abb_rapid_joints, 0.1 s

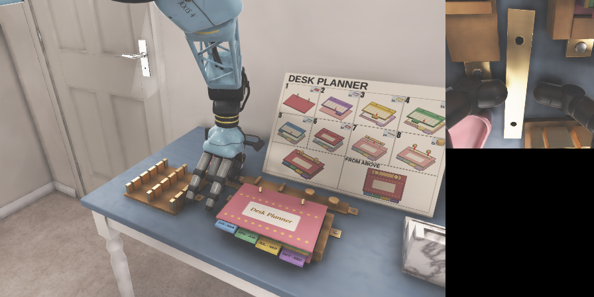R joints 39 77 53 83 -69 58 -154, 803 -109 4, -3 -1 -100, -99 -12 3, 25, tips 0 -24 157, 30 125 157, 0 24 160, -30 125 157. Torso joints 561. Base. Camera 293 -522 450, 68 57 -46, 63 -77 -2
MoveAbsJ [39.2,77.3,52.7,82.9,-68.7,57.9,-154.1], vmax, fine, tool0;
g_MoveTo 24.6;
Set_thumb [0.0,-24.2,156.8];
Set_index [30.3,124.9,156.7];
Set_middle [0.0,23.7,160.1];
Set_ring [-30.3,124.6,156.7];
Set_torso [561.4];
Set_base [0.0,0.0,0.0];

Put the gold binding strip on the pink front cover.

MoveAbsJ [39.2,77.7,52.6,82.5,-68.4,58.3,-154.4], vmax, fine, tool0;
g_MoveTo 25.9;
Set_thumb [0.0,-24.6,159.3];
Set_index [30.3,124.5,156.9];
Set_middle [0.0,22.8,160.1];
Set_ring [-30.3,124.9,156.4];
Set_base [0.2,0.0,0.0];
